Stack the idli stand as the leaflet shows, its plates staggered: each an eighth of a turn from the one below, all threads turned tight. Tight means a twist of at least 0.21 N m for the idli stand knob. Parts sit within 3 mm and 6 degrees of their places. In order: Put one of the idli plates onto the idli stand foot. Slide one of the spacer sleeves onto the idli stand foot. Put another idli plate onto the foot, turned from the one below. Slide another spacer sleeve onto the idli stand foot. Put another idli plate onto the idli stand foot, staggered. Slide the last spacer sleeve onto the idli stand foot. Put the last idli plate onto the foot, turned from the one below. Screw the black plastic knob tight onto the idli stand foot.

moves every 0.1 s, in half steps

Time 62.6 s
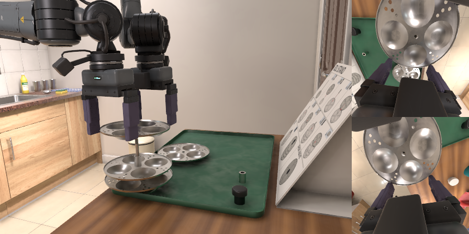C513 R465540384499600498585500448094e385475415 L484541416501600503414499551094e462482501

R503512513 L497506489
R503508513 L497502489
hold
hold
R503502511
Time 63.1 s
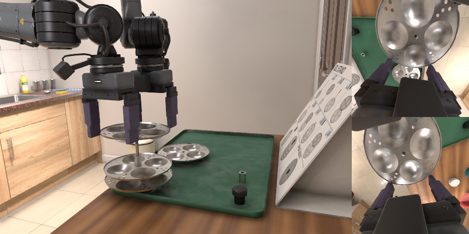C513 R465542384499600498585500448094e384475413 L484543417501600503414499551094e463482502

hold
hold
hold
R501508513 L497502487
R501516513504498499500 L497510487494502501500
R501516513 L497510487
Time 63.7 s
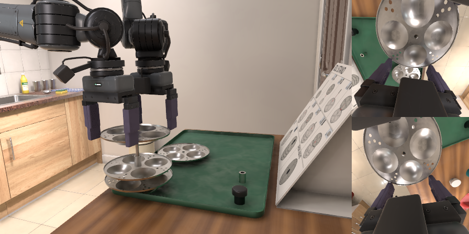C513 R465544384499600499585500447094e383475411 L484545417501600502415499552094e463482502

R503514511 L497508487
R503514511 L497508487
R503512511 L497508487
R503508511
hold
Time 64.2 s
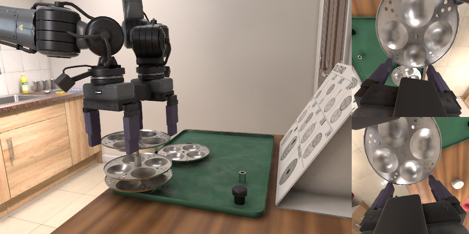C513 R465547384499600499585500447094e383475407 L484548417501600502415499552094e465482502

hold
L497496487
hold
hold
R503524511 L497518487
